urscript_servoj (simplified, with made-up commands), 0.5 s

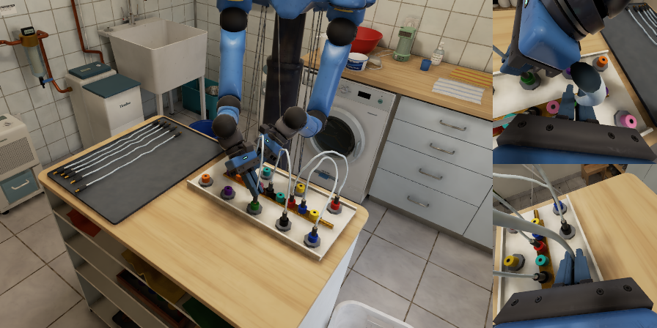R joints -10 38 77 30 -80 140, 720 4 96, 42 57 -71, 80 -60 0, 8. L joints -16 22 103 25 -87 151, 606 -37 94, 43 -56 -71, -80 -61 0, 10. Torso joints 627. Base. Camera 1554 90 820, -79 -12 -60, -18 98 5
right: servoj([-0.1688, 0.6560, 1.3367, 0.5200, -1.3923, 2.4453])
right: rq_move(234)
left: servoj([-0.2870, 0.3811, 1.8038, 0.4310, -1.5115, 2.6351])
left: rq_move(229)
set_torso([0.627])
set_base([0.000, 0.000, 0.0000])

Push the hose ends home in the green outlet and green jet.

right: servoj([-0.1684, 0.6663, 1.2602, 0.5221, -1.3620, 2.4263])
right: rq_move(240)
left: servoj([-0.2833, 0.3854, 1.7458, 0.4324, -1.4921, 2.6216])
left: rq_move(233)
set_torso([0.625])
set_base([0.000, 0.000, -0.0001])
